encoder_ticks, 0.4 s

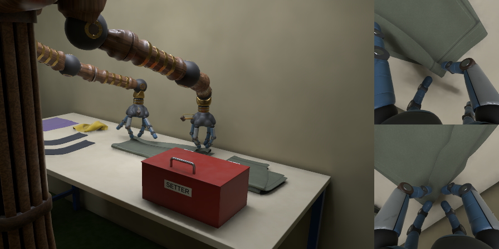R joints 27 69 -94 43 78 -72 28, 860 -313 44, 0 0 -100, 99 -16 0, 40, tips 0 -30 178, 30 0 179, 0 30 179, -30 0 179. L joints 8 67 -87 37 76 -81 22, 820 90 42, -14 2 -99, -98 15 14, 40, tips 0 30 179, 146 0 158, 0 -30 179, -143 0 160. Torso joints 448. Base. Camera -753 -1005 626, 87 42 -26, 44 -90 3
2359,2837,977,2540,2936,1227,2362,40,0,-30,178,30,0,179,0,30,179,-30,0,179,2133,2811,1064,2467,2914,1127,2297,40,0,30,179,146,0,158,0,-30,179,-143,0,160,448,0,0,2048

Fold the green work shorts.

2390,2859,950,2607,2933,1242,2404,40,0,-30,178,30,0,179,0,30,179,-30,0,178,2197,2827,1023,2595,2903,1158,2368,41,0,29,179,146,0,158,0,-30,179,-147,0,156,449,0,0,2048
